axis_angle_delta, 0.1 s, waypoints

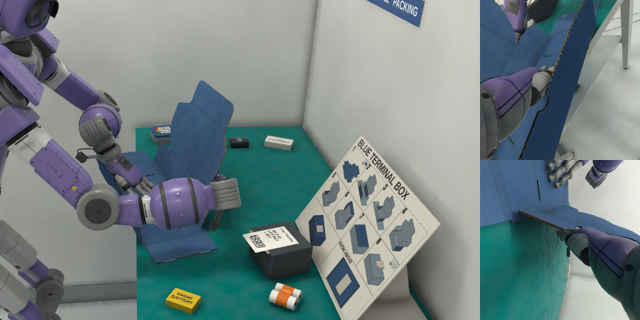R 618 -95 866, 63 45 -63, -52 85 8, 36, tips 48 97 88, 26 142 99, 5 154 102, -18 145 98. L 326 0 824, -7 15 -99, -89 43 13, 29, tips 56 -104 74, 26 -143 97, 7 -153 103, -18 -144 98. Base. Camera 337 -1369 1646, 20 87 -45, 98 -19 6

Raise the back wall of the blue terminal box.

right position: -0.4 0.1 1.2; rotation: -0.15 -0.86 0.49 7.1; gripper: 3.5; thumb: 0.0 0.1 0.0; index: 0.0 0.0 0.0; middle: -0.1 -0.1 0.0; ring: 0.0 0.0 0.0
left position: -0.5 0.2 -1.1; rotation: 0.44 0.88 -0.21 4.6; gripper: 1.5; thumb: 0.0 0.1 0.1; index: 0.0 0.0 0.1; middle: 0.5 1.7 1.5; ring: 0.0 0.0 0.0
base: 0.1 0.0 0.0
